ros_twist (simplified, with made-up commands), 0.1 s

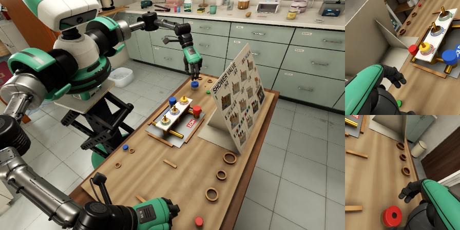R 612 -450 80, -1 1 -100, 71 70 0, 57, tips 15 11 125, 24 82 126, 6 83 126, -10 40 66, -22 39 59. L 527 208 142, 0 0 -100, -70 71 0, 55, tips 15 -12 125, 24 -82 125, 6 -82 126, -10 -41 66, -21 -39 59. Base. Camera 738 -545 604, -30 66 -69, 94 34 -8

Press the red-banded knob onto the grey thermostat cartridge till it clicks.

right_twist: {linear: {x: 0.000, y: 0.000, z: 0.000}, angular: {x: 0.00, y: 0.00, z: 0.00}}
right_gripper: {position: 0.057}
right_thumb: {thumb_x: 0.000, thumb_y: 0.000, thumb_z: 0.000}
right_index: {index_x: 0.000, index_y: 0.000, index_z: 0.000}
right_middle: {middle_x: 0.000, middle_y: 0.000, middle_z: 0.000}
right_ring: {ring_x: 0.000, ring_y: 0.000, ring_z: 0.000}
right_little: {little_x: 0.000, little_y: 0.000, little_z: 0.000}
left_twist: {linear: {x: 0.000, y: 0.000, z: 0.000}, angular: {x: 0.00, y: 0.00, z: 0.00}}
left_gripper: {position: 0.056}
left_thumb: {thumb_x: 0.000, thumb_y: 0.000, thumb_z: 0.000}
left_index: {index_x: 0.000, index_y: 0.000, index_z: 0.000}
left_middle: {middle_x: 0.000, middle_y: 0.000, middle_z: 0.000}
left_ring: {ring_x: 0.000, ring_y: 0.000, ring_z: 0.000}
left_little: {little_x: 0.000, little_y: 0.000, little_z: 0.000}
cmd_vel: {linear: {x: 0.000, y: 0.000}, angular: {z: 0.00}}
